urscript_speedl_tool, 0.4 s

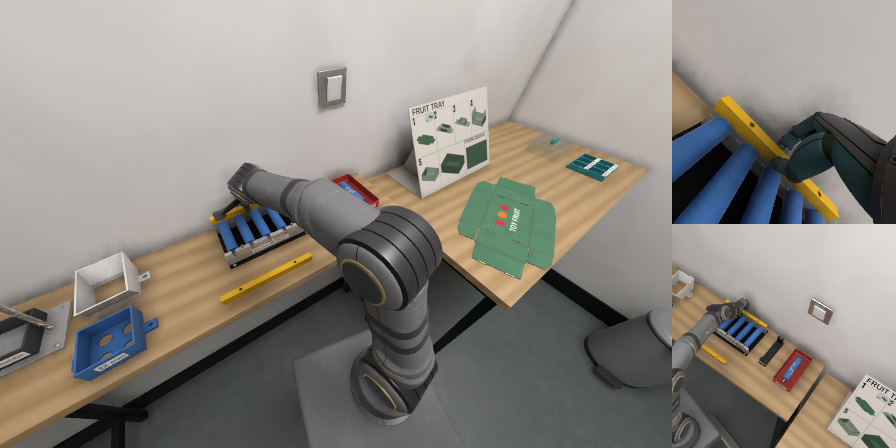R -252 423 466, -10 98 18, -54 -21 82, 7, tips 13 29 103, 18 49 105, 8 49 106. Camera 478, 0 73 69, 100 0 0

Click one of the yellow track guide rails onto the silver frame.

speedl(in_tool([-0.001, -0.001, 0.001, 0.00, 0.00, 0.00]), a=5)
rq_move(224)
set_thumb([-0.013, -0.099, 0.061])
set_index([0.004, 0.074, 0.041])
set_middle([0.009, 0.043, 0.021])
